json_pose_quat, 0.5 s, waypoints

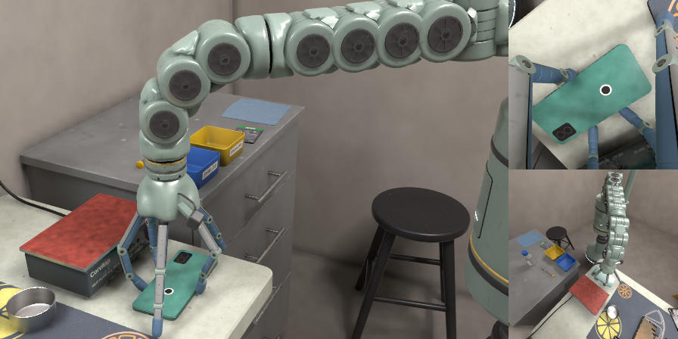R 569 357 10, 0 0 -100, 100 7 0, 79, tips 0 -47 191, 118 -38 182, 26 36 190, -26 36 190, -112 -36 185. Camera 148 977 580, 37 -82 -45, -91 -42 1
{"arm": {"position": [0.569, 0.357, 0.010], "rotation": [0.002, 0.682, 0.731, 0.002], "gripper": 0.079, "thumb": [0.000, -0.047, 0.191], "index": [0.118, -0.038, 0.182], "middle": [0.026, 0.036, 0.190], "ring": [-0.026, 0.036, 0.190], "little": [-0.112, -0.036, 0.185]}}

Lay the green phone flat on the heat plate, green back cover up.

{"arm": {"position": [0.568, 0.356, 0.075], "rotation": [0.002, 0.682, 0.731, 0.001], "gripper": 0.064, "thumb": [0.000, -0.022, 0.186], "index": [0.119, -0.039, 0.182], "middle": [0.017, 0.020, 0.188], "ring": [-0.016, 0.021, 0.187], "little": [-0.103, -0.034, 0.189]}}
